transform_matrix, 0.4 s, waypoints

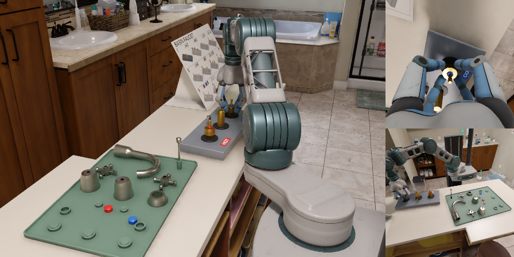R 394 -553 69, 0 0 -100, -86 50 0, 36, tips 0 -27 157, 28 0 157, 0 28 157, -27 0 157. Base. Camera 83 696 589, 31 -85 -43, -94 -34 -1
matrix: -0.503 -0.864 0.001 0.394 -0.864 0.503 0.003 -0.553 -0.003 0.001 -1.000 0.069; gripper: 0.036; thumb: 0.000 -0.027 0.157; index: 0.028 0.000 0.157; middle: 0.000 0.028 0.157; ring: -0.027 0.000 0.157
base: 0.000 0.000 0.000

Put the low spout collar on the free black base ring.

matrix: -0.511 -0.860 0.001 0.394 -0.860 0.511 0.004 -0.553 -0.004 0.001 -1.000 0.086; gripper: 0.040; thumb: 0.000 -0.030 0.158; index: 0.030 0.000 0.158; middle: 0.000 0.030 0.157; ring: -0.029 0.000 0.157
